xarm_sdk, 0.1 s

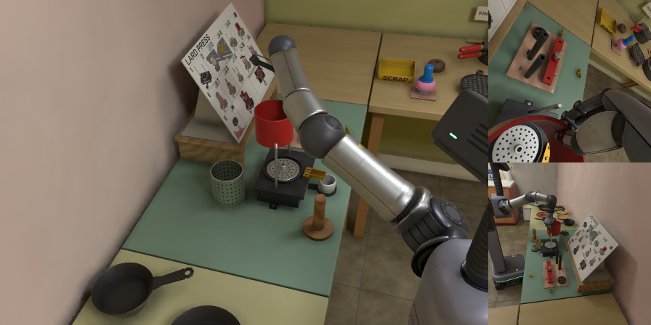R 341 -609 230, 21 23 -95, -66 -68 -31, 0, tips 13 34 104, 19 45 105, 5 45 106, -9 36 47. Base. Camera 381 452 943, 6 -76 -65, -100 -4 -5
arm.set_servo_cartesian([341.3, -608.8, 230.4, -162.0, 0.3, -43.9])
arm.set_gripper_position(0)
arm.move_thumb(13.3, 34.3, 104.1)
arm.move_index(19.4, 44.7, 104.7)
arm.move_middle(5.2, 45.4, 105.8)
arm.move_ring(-8.9, 36.0, 46.9)
base.move(0.0, 0.0, 0.0)

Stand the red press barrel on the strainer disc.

arm.set_servo_cartesian([318.4, -602.7, 189.9, -161.6, 0.1, -44.7])
arm.move_thumb(17.2, 68.4, 83.1)
arm.move_index(16.0, 28.3, 96.1)
arm.move_middle(3.4, 25.3, 92.8)
arm.move_ring(-8.8, 35.6, 47.6)
